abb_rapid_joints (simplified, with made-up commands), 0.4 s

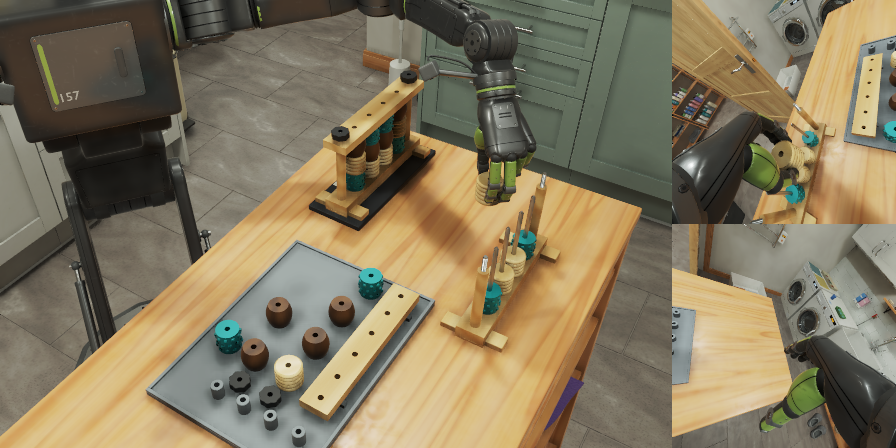R joints 91 33 -55 87 -121 100 -138, 580 -179 341, 0 0 -100, 100 0 0, 96, tips 15 -12 123, 21 106 124, 4 106 125, -13 107 122, -28 104 102. L joints 118 75 -117 69 108 -57 -19, 523 552 212, 0 -1 -100, -99 14 -1, 35, tips 15 -20 124, 24 -69 126, 6 -71 125, -10 -43 56, -22 -42 51. Torso joints 454. Base. Camera 1302 27 938, -71 24 -66, 34 94 -2
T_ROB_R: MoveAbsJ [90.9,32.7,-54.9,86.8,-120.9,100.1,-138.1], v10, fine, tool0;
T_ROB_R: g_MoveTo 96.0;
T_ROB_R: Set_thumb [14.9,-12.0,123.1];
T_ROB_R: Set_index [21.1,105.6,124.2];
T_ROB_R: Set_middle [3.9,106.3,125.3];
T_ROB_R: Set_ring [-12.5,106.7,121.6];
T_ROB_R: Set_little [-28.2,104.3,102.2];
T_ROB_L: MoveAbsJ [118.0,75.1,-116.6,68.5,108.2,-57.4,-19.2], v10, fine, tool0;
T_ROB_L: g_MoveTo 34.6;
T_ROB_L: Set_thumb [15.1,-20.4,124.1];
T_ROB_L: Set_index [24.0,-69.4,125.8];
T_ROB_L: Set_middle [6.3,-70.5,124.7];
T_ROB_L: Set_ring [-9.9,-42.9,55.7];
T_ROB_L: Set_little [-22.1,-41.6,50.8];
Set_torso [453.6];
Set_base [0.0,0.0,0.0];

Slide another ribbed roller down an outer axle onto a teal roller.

T_ROB_R: MoveAbsJ [90.9,32.8,-54.9,86.8,-120.9,100.1,-138.1], v10, fine, tool0;
T_ROB_L: MoveAbsJ [112.8,69.7,-111.1,44.5,116.9,-65.0,-37.7], v300, fine, tool0;
T_ROB_L: g_MoveTo 19.7;
T_ROB_L: Set_thumb [16.2,-32.7,121.5];
T_ROB_L: Set_index [23.0,-62.3,124.0];
T_ROB_L: Set_middle [6.2,-65.4,123.2];
T_ROB_L: Set_ring [-10.0,-43.1,55.7];
T_ROB_L: Set_little [-21.5,-41.7,51.4];
